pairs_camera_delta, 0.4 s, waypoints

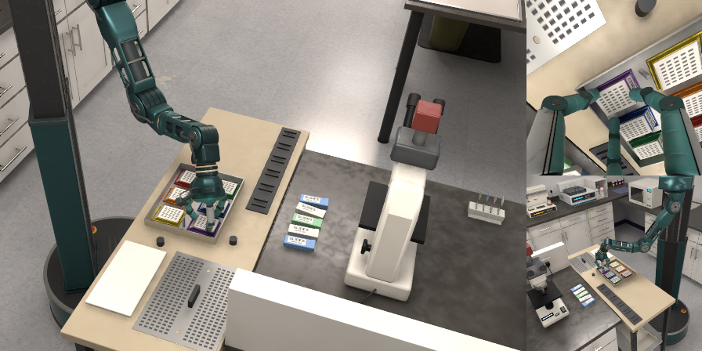R -159 120 1653, -8 74 66, -24 -66 71, 52, tips 0 -34 153, 30 17 153, -30 17 153. Base. Camera 2136, 8 -74 -66

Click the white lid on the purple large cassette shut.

position x=+0 y=-1 z=-1 rotation rx=+0.1 ry=+0.0 rz=+0.0 grip=-25 thumb thumb_x=+0 thumb_y=+10 thumb_z=-2 index index_x=-10 index_y=-6 index_z=-3 middle middle_x=+11 middle_y=-6 middle_z=-3 | base forward=+0 left=+0 turn_left=+0.0
